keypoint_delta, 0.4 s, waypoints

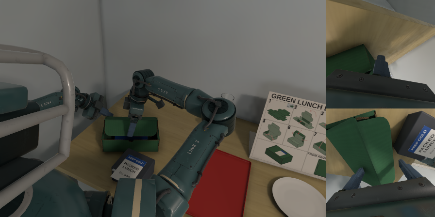R -73 577 665, -20 98 -1, 9 0 -100, 98. L -186 661 815, 68 68 27, 16 -50 85, 0. Base. Camera 719, 6 59 80, 100 -9 0

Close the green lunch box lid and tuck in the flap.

R493524528502500499500500499 L498500496501502494500504484 B500500500
